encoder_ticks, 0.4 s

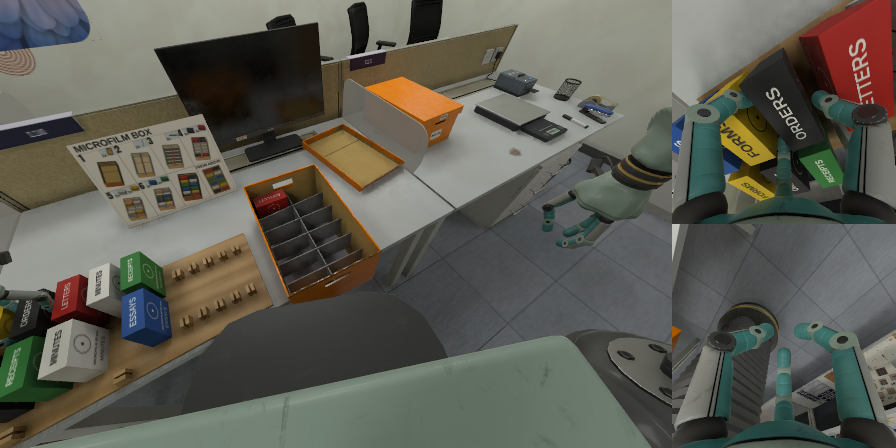R joints 57 100 -54 112 -119 112 -53, 291 -543 230, -2 1 -100, -86 -50 1, 28, tips 0 -22 147, 19 11 147, -19 11 147. L joints 83 86 -99 78 -113 88 -103, 357 646 99, 0 0 -100, 36 -93 0, 70, tips 0 43 147, 37 -21 147, -37 -21 147. Torso joints 349. Base. Head -10 52. Camera 97 -13 626, 60 -11 -79, -17 -98 0
2693,3188,1434,3318,690,3320,1441,28,0,-22,147,19,11,147,-19,11,147,2996,3027,917,2940,763,3050,881,70,0,43,147,37,-21,147,-37,-21,147,349,0,0,2048,1935,2640

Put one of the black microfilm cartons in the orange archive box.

2693,3188,1434,3318,690,3320,1441,28,0,-22,147,19,11,147,-20,11,147,2995,3028,917,2942,762,3050,883,58,0,36,147,31,-18,147,-31,-18,147,349,0,0,2048,1934,2640
